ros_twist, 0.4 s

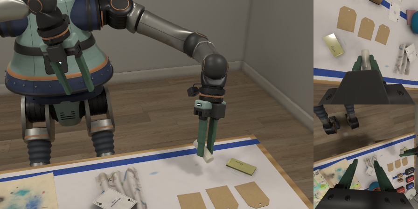R 444 72 242, -4 24 -97, 35 91 21, 50. L 548 382 65, 34 -18 -92, 34 -89 30, 24. Camera 1227 93 623, -85 19 -49, 23 97 -1

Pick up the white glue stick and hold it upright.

right_twist: {linear: {x: 0.048, y: 0.047, z: -0.069}, angular: {x: 0.39, y: 0.14, z: -0.60}}
right_gripper: {position: 0.050}
left_twist: {linear: {x: -0.006, y: -0.072, z: 0.029}, angular: {x: -0.47, y: 0.33, z: 0.38}}
left_gripper: {position: 0.000}
